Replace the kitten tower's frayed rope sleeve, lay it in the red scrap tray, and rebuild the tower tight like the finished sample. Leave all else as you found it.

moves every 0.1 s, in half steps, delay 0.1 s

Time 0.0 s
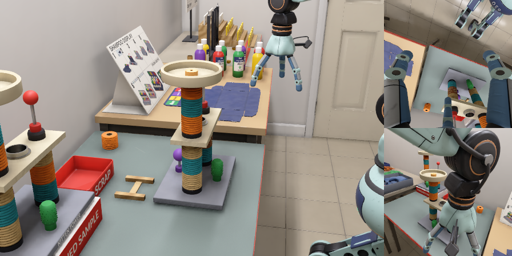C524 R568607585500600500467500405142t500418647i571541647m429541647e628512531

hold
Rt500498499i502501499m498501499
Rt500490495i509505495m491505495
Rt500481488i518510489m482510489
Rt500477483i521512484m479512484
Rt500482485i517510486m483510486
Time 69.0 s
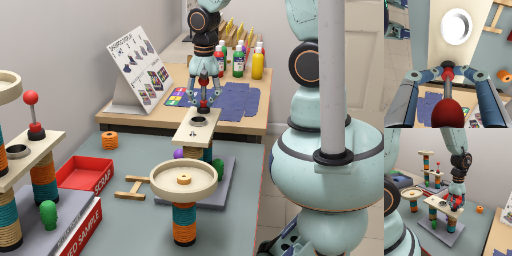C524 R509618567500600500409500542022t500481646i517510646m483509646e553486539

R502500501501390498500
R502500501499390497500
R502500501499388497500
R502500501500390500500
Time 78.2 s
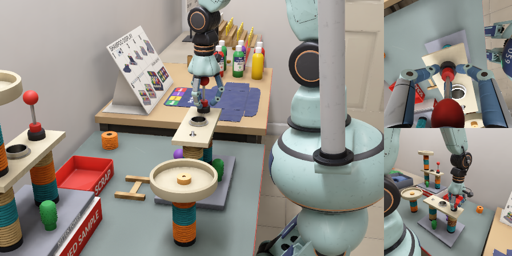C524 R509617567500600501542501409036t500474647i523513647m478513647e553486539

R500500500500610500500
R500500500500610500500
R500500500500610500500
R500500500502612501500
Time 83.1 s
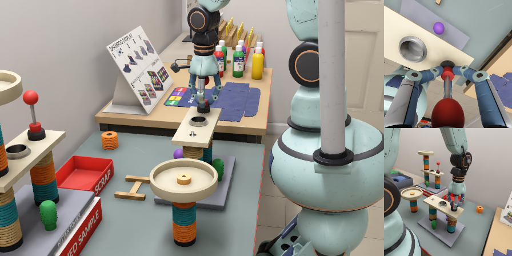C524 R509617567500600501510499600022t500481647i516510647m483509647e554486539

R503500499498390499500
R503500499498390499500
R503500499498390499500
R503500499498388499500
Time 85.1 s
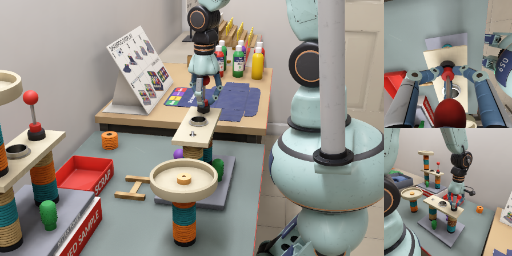C524 R509616566500600500568500426021t500482646i516509647m484510647e554485539

R500484500
R500490500500500500500t500504498i494497497m507495497
hold
hold
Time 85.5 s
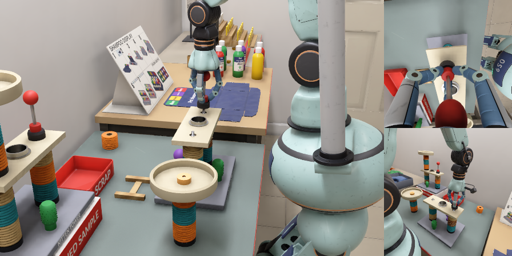C524 R509613567500600500569500427021t500482646i516509647m484510647e557484537

Rm507496497
R497498501
R482492511500504500500
R460486526500506500500
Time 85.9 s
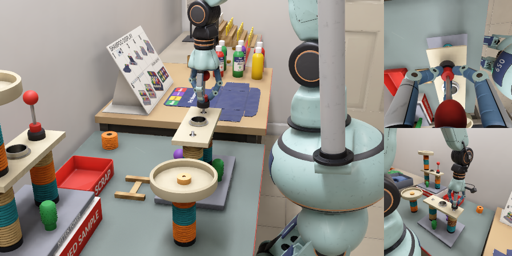C524 R509613567500600500569500427021t500481646i516509647m484509647e557484537

R437492542500510500500
R422504550500514500500
R419524553500516500500
R421542552502518501500
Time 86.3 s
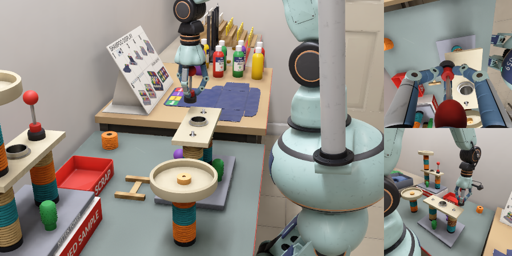C524 R496611575500600500563500422021t500481646i516509647m484510647e548488543

R427558550502518501500t500506498i493496497m508495496
R432568544502516501500m509495496
R437576542501516503500i492496496
R443580538501516503500t500507497m510494495
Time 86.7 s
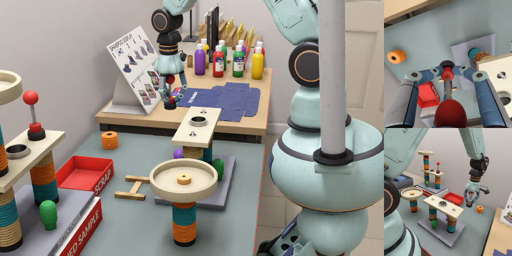C524 R480623585501600500553500415021t500481646i516509647m484510647e531499553

R456586529501512503500
R472590518502508501500
R487588509
R497586503
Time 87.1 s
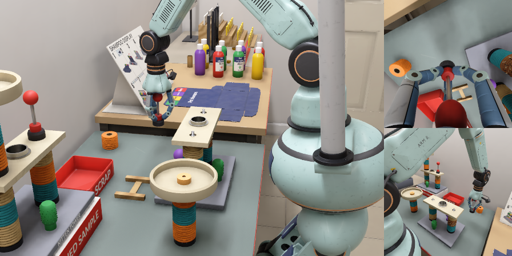C524 R471641592501600500545500411021t500482646i516509647m484510647e518513561

R500584500
R501580498
R503564499
R503544499
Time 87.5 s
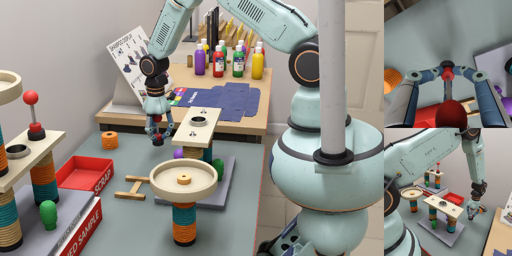C524 R470659592501600501544500410021t500482646i516509647m484510647e511525566

R500530500t500505498i493496497m509495496
R500522500t500504499i494497498m507496497
R500512500
Ri494497497
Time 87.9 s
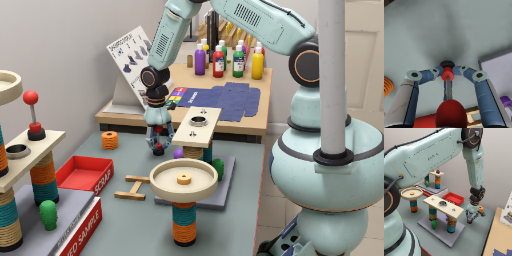C524 R470667592500600501544501410021t500482646i516509647m484510647e508531567

Rt500506498m508496497
Rt500507497i493496496m509495496
Rt500505498i494497498m507496497
Rt500502499i498499499m502499499
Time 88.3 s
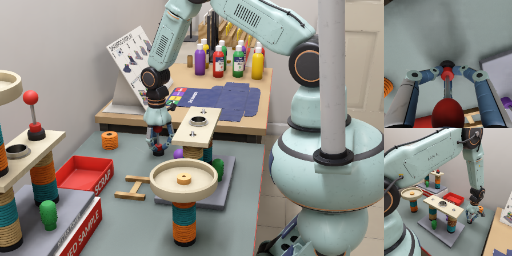C524 R470667592500600501544501410022t500481647i516509646m484509647e508531567

Rt500499500i501501500m499501500
Rt500496500i503502500m497502500
Rt500495500i505503500m495503500
R500500500t500484500i514508500m486508500
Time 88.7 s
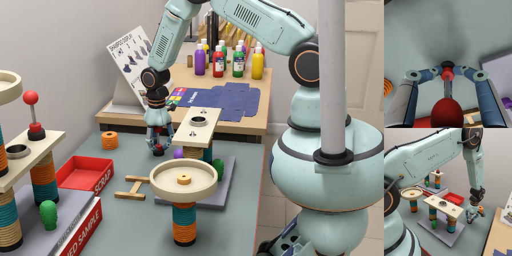C524 R470667592500600501544501410026t500478647i518510647m482511647e508531567

Rt500487500
Rm491505500
hold
hold
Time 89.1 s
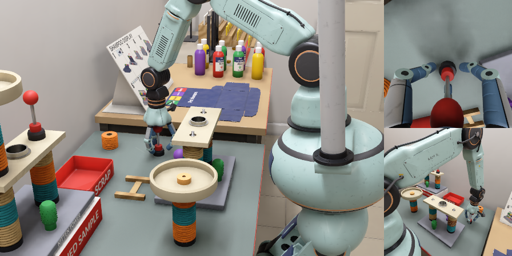C524 R470667592500600501544501410054t500465647i530517647m470518647e508531567

hold
hold
R500472500
R500440500
R500414500
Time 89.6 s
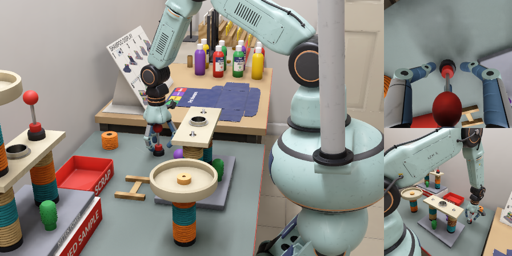C524 R470663592500600501544501410055t500465647i531518647m470518647e509530567

R500400500
R498392499
R498392499498500499500
R498390499
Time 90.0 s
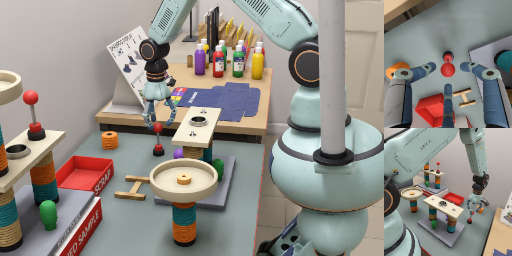C524 R470642592500600501544501410055t500465647i531518647m470518647e517516562

R501392498498504499500t500495500i504502500m495503500
R510402483500524500500t500483500i515508500m485508500
R522416466500548500500t500472500i525514500m475514500
R532442449498572499500t500465500i531518500m469518500
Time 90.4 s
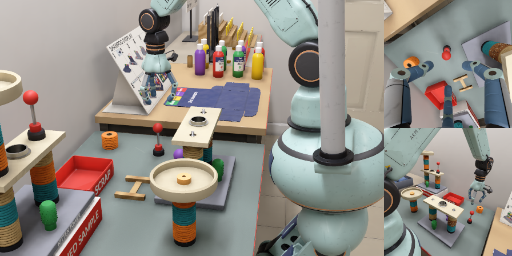C524 R472619589499600501533501406073t500455647i538522647m462522647e527503556

R540472437498588499500t500465497i533520496m466519496
R542486431500598500500
R545488430500600500500t500485496
R545488430498600499500t500493497m496503498
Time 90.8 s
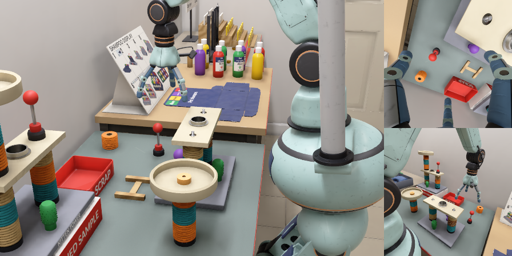C524 R480613576499600501467501405142t500416645i573543644m426542645e537494547

R544490432498596499500
R544490432498598499500t500500499
R544488432498598499500t500501500i501500500
R544490432498598499500
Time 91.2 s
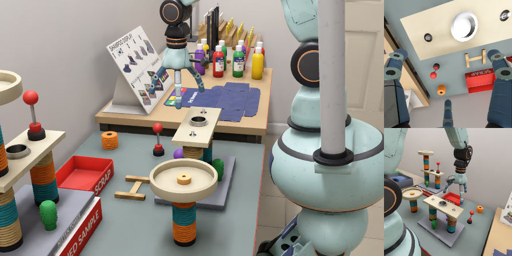C524 R490610561499600501413500451142t500411643i575544643m424544644e547488539

R540494435498594499500
R534506445498578499500
R524518462498556499500
R513514482500530500500
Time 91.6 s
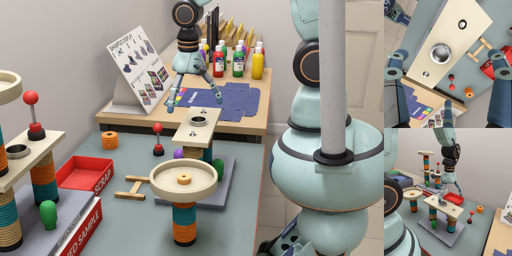C524 R498611548500600501401500512142t500412643i576544643m424544644e555484534

hold
R500500500
hold
R499504502
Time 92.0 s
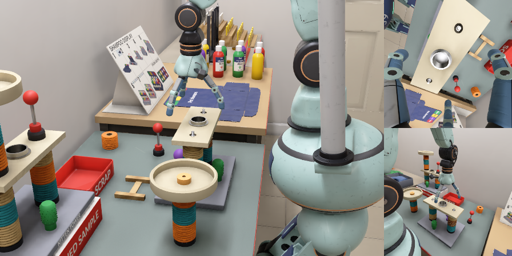C524 R499612547500600501402500520142t500412643i576544643m424544644e555484534

R500520504
R500540509
R499550506
R501554503
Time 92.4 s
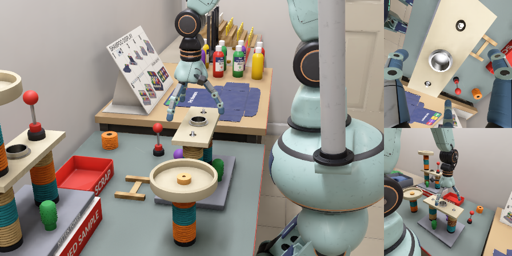C524 R499618548500600501402500519142t500412643i576544643m424544644e551486535

R502550501
R502542501
R500526500500500500500
hold
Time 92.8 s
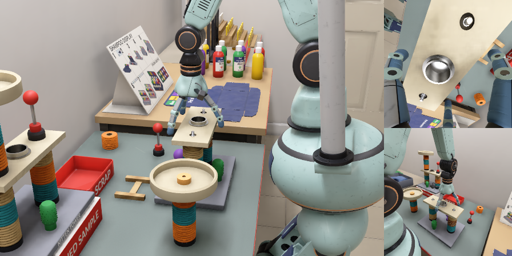C524 R499628548500600501402500519142t500412643i576544643m424544644e542490537

hold
Rt500506503i493496503m507496503
Rt500512503i488493503m512493503
Rt500511503
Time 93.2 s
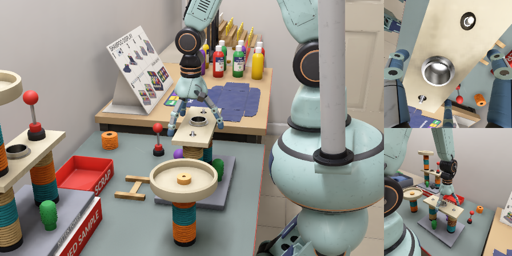C524 R499628548500600501402500519142t500415644i573542645m427542645e541490538

Ri490494501m510494501
Rt500492498i489494500m510494500
Rt500490498i489494500m510494500
Rt500492498i490494500m510494500
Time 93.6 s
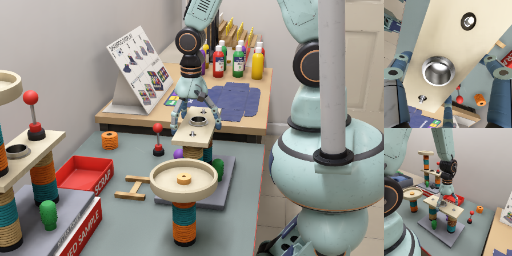C524 R499628548500600501402500519130t500418645i559534647m441535647e541490538

Rt500499499i495497500m505497500
Rt500513504i495496501m505496501
Rt500519505i489492501m511493501
Rt500521506i484489501m516489501
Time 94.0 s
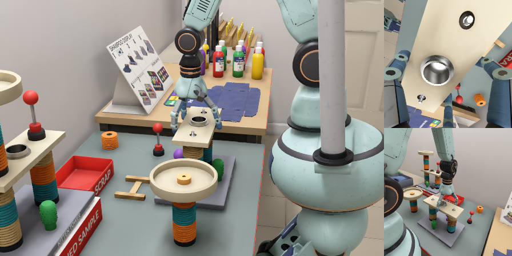C524 R499628548500600501402500519121t500418645i553532647m447532647e541490538

Rt500517505i484488501m515488501
Rt500521503i484485499m515485499
Ri489485499m511485499
Ri491485499m509485499
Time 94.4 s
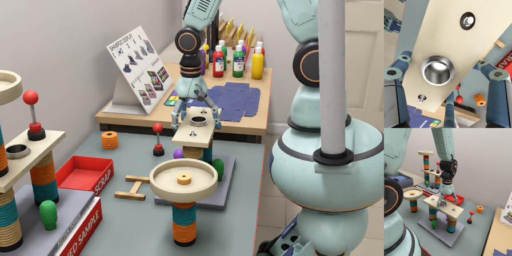C524 R499628548500600501402500519110t500420646i544532648m455532647e541490538

Ri493484499m508484499
hold
R500496500t500522504i494484499m507484499
R498474499
R492452499i495483499m506483499
R466444493
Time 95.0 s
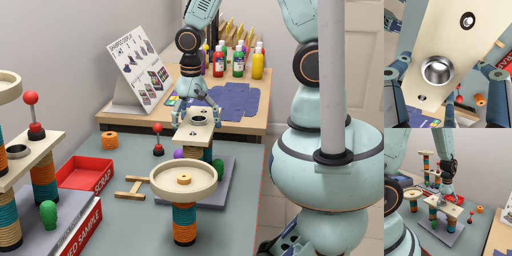C524 R499626548500600501402500519110t500420645i544532647m455532647e543489537

R437450485m505483499
R411472479
R401494477i496483499m504483499
R396504477498500499500
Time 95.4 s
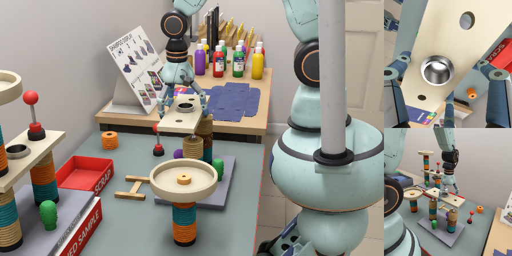C524 R487616545500600501402500520110t500419644i544531647m455531647e543489535

R399506476
R399516476t500523505i497483499m503483499
R407528478499498502500
R419548481
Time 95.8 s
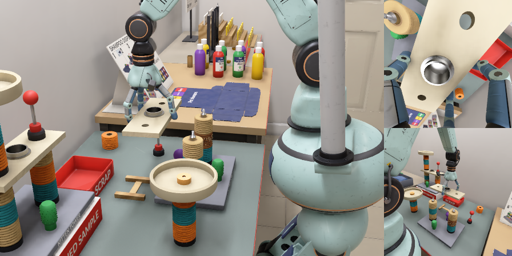C524 R465618540501600500402501520110t500419644i544531648m455531647e528497535

R435564484
R458576490
R482580496
R497584501
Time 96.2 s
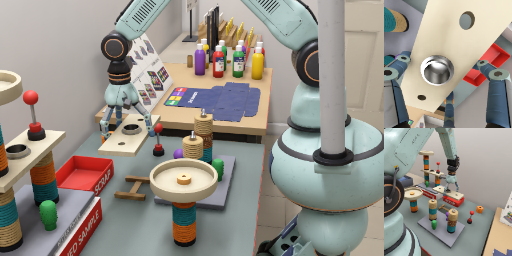C524 R451631536501600500402501519110t500419644i544531648m455531647e513509534

R502586501
R502582501
R503584499
R503580499
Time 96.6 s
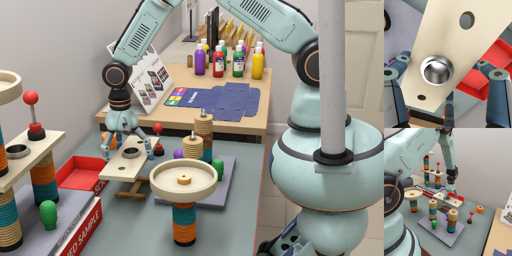C524 R450650536500600500402500519111t500419644i544531648m455531647e504520534

R502576501
R502560501
R500542500
R500528500
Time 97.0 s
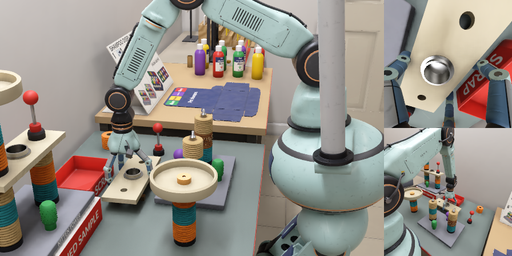C524 R450666536500600500402500519111t500419644i544531648m455531647e498531535

R503522499t500525505
hold
hold
hold
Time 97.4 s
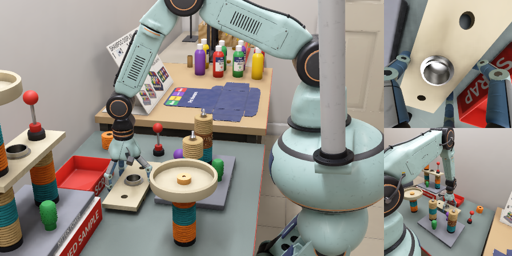C524 R450670536500600500402500519111t500419644i544531647m455531647e496534535

R500506500t500512504i497495500m503494500
Rt500501500i500500501m500500501
Rt500498500i502501500m498501500
Rt500496499i504501500m496502500
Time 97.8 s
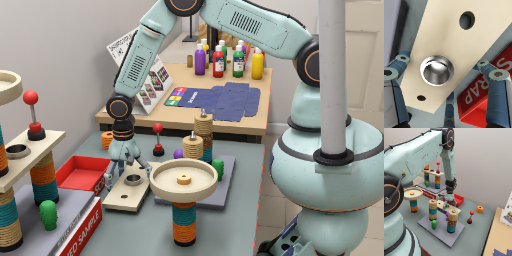C524 R450670536500600500402500519113t500417644i544532648m455532647e496535535

Rt500495500i516506500m484506500
Rt500489496i531513496m470512496
Rt500490495i529512495
Rt500498499i517507495
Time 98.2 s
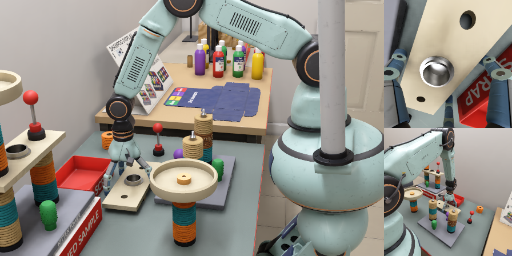C524 R450671536500600500402500519142t500408641i566541647m434541647e496535535

Rt500505503m495502498
Ri501500499
Rt500504502i500499500
hold
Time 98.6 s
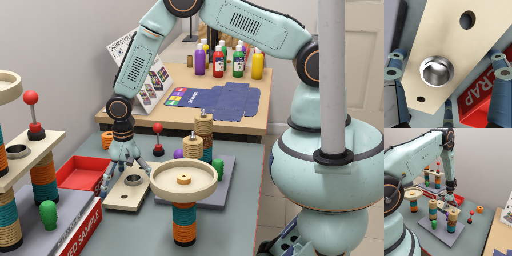C524 R450671536500600500402500519142t500410643i576545643m424545644e496535535

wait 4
R500472500
R502438501t500506503i495497503m506496503
R511414505t500512503i489494503m511493503
R523402513t500511503
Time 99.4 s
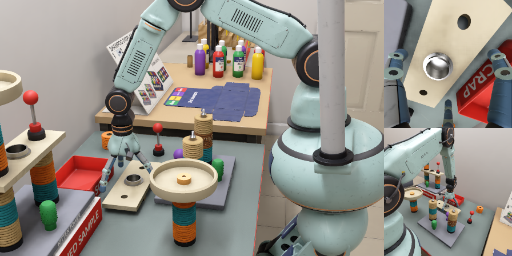C524 R450664537500600500402500519142t500413644i575544644m425544644e498530535

R540402523t500508501i491495501m510494501
R557408530i489494500m511493500
R564414533t500502500i489494500m510494500
R565414536t500508500i490494500m510494500
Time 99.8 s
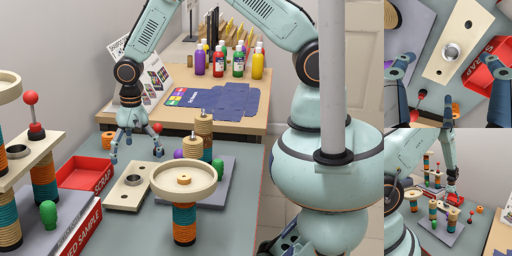C524 R458644541499600500402499519129t500425646i562536647m439536647e511513537

R567418537t500510500i489494500m510494500
R569418538t500510500i489493500m510494500
R574428540t500509500i490494500m510494500
R581438545t500508500i496497500m504497500
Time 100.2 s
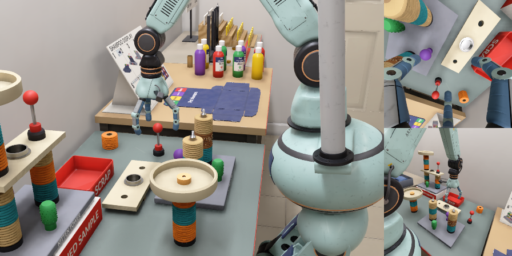C524 R473626549499600500402499519103t500435647i549529646m451528647e528497539

R590458549t500509500i497498500m504498500
R595480552t500509500i498499500
R595494552t500499500
R590500549t500502500i492496499m507496499
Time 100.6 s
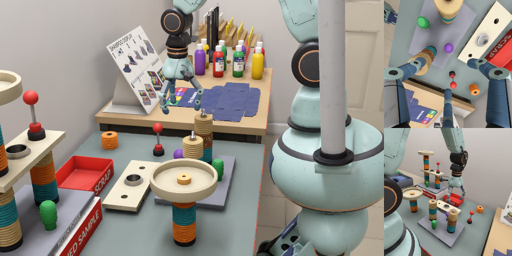C524 R492616559499600500402499519087t500445647i544525646m457525647e545488539

R572508539t500503500i499500500m500499500
R551514528m499500500
R525512513t500505500
hold
